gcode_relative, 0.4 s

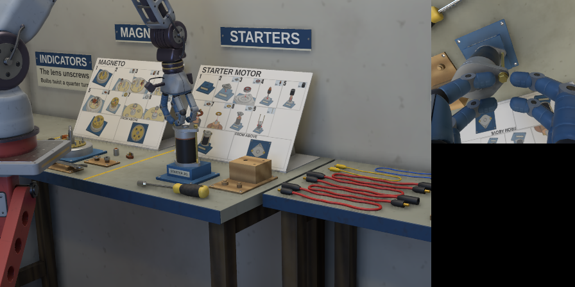R 660 -311 150, 7 -7 -99, 75 66 1, 16, tips 19 -16 131, 18 16 131, -18 16 130, -18 -16 131. Base. Camera -1269 -725 573, 96 16 -24, 15 -99 -4

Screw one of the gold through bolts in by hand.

G91 G1 X5.2 Y11.9 Z0.0 A-0.1 B0.0 C41.0 S16.3
